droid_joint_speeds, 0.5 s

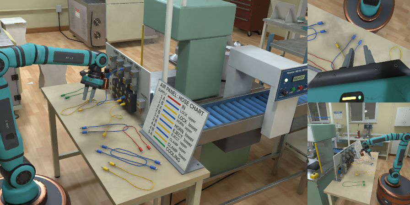R joints 4 -9 113 -5 98 -23, 471 -53 176, -40 -6 -92, -31 95 7, 29. Camera -533 -1411 984, 68 59 -44, 68 -73 5

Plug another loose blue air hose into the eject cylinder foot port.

[0.24, 0.16, 0.18, 0.37, -0.20, 1.03, 0.74]
